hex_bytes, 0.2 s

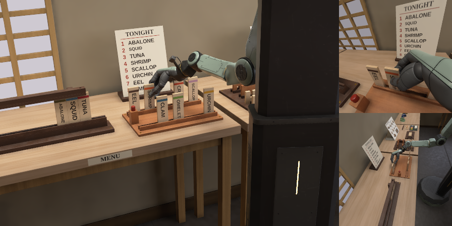R -109 667 1850, -65 73 -21, -37 -5 93, 3, tips 20 44 148, 27 67 150, 6 66 150, -16 61 146. Camera 757, -2 38 92, 100 4 0

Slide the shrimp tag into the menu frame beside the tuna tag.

88180B776800800800FFF8008008008008008007FC7F17F3800800800
